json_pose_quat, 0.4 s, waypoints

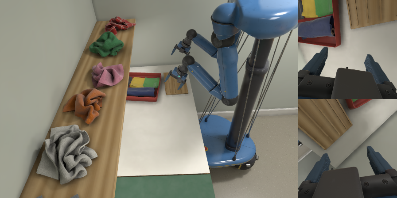R 436 -168 921, 44 0 -90, 90 0 44, 94. L 361 164 921, 45 -1 -89, -89 -2 -45, 94. Base. Camera -33 1249 1855, 35 -65 -68, -91 -41 -8
{"right": {"position": [0.436, -0.168, 0.921], "rotation": [0.161, 0.689, 0.689, 0.158], "gripper": 0.094}, "left": {"position": [0.361, 0.164, 0.921], "rotation": [0.159, -0.694, 0.682, -0.170], "gripper": 0.094}, "base": [0.000, 0.000, 0.000]}

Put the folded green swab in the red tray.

{"left": {"position": [0.351, 0.175, 0.921], "rotation": [0.159, -0.687, 0.690, -0.162]}}
